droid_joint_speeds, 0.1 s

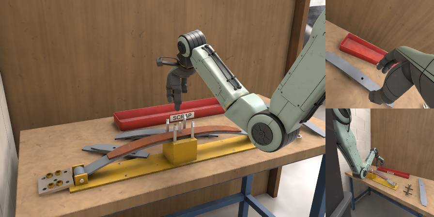R joints 16 18 110 -17 -93 25, 621 -197 163, 2 0 -100, 69 -72 1, 65, tips 19 14 149, 31 98 150, 8 98 150, -13 49 80. Torso joints 734. Base. Camera 85 653 516, 53 -77 -35, -82 -57 0

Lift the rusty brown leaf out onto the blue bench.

[0.04, 0.01, 0.17, 0.07, -0.14, -0.14, 0.45, 0.000, -0.013, 0.000, 0.000, 0.000, 0.000, 0.000, 0.000, 0.000, -0.010, 0.000, 0.004, 0.000, 0.000, 0.000, 0.00]
